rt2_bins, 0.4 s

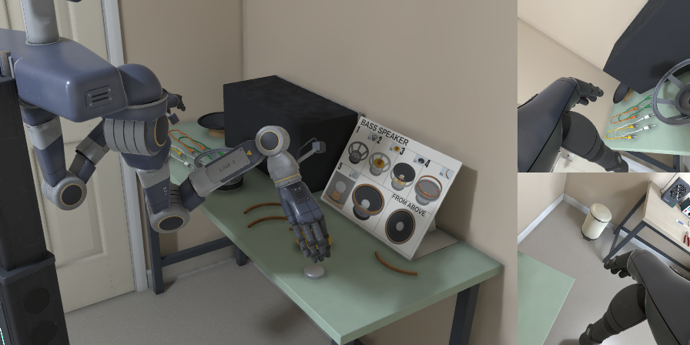R 367 -422 222, 15 2 -99, -33 -94 -7, 96, tips 15 -12 123, 21 106 124, 4 106 125, -13 107 122, -28 104 102. L 549 267 280, 38 40 -83, -88 -13 -46, 96, tips 15 12 123, 21 -106 124, 4 -106 125, -13 -107 122, -28 -104 102. Base. Camera -536 -1092 930, 66 61 -44, 67 -74 0

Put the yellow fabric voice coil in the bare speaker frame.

0 128 128 128 128 128 128 0 128 128 128 128 128 128 128 128 128 128 128 128 128 128 128 119 108 100 124 139 107 0 128 128 128 128 128 128 128 128 128 128 128 128 128 128 128 128 128 128
